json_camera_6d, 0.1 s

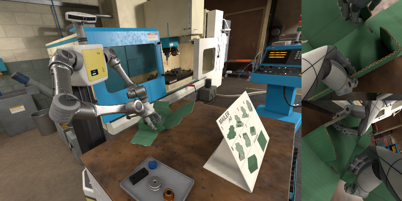R 38 174 939, 52 84 15, 35 -37 86, 29, tips 15 28 134, 25 73 135, 6 73 135, -11 73 131. L -38 152 1102, -29 85 45, -91 -39 14, 0, tips 17 -38 132, 24 -52 134, 6 -55 133, -11 -55 130. Base. Camera 1404, -9 -93 -36
{"right": {"position": [0.038, 0.174, 0.939], "rotation": [-0.782, 0.391, 0.485, 0.349, -0.369, 0.861], "gripper": 0.029, "thumb": [0.015, 0.028, 0.134], "index": [0.025, 0.073, 0.135], "middle": [0.006, 0.073, 0.135], "ring": [-0.011, 0.073, 0.131]}, "left": {"position": [-0.038, 0.152, 1.102], "rotation": [-0.287, 0.369, -0.884, -0.913, -0.385, 0.135], "gripper": 0.000, "thumb": [0.017, -0.038, 0.132], "index": [0.024, -0.052, 0.134], "middle": [0.006, -0.055, 0.133], "ring": [-0.011, -0.055, 0.130]}, "base": [0.000, 0.000, 0.000]}

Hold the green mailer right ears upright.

{"right": {"position": [0.038, 0.174, 0.939], "rotation": [-0.782, 0.391, 0.485, 0.349, -0.369, 0.861], "gripper": 0.023, "thumb": [0.015, 0.030, 0.134], "index": [0.025, 0.069, 0.135], "middle": [0.006, 0.068, 0.135], "ring": [-0.011, 0.068, 0.131]}, "left": {"position": [-0.039, 0.154, 1.103], "rotation": [-0.286, 0.371, -0.883, -0.909, -0.398, 0.127], "gripper": 0.000, "thumb": [0.008, -0.066, 0.120], "index": [0.020, -0.035, 0.125], "middle": [0.006, -0.048, 0.130], "ring": [-0.011, -0.053, 0.129]}, "base": [0.000, 0.000, 0.000]}
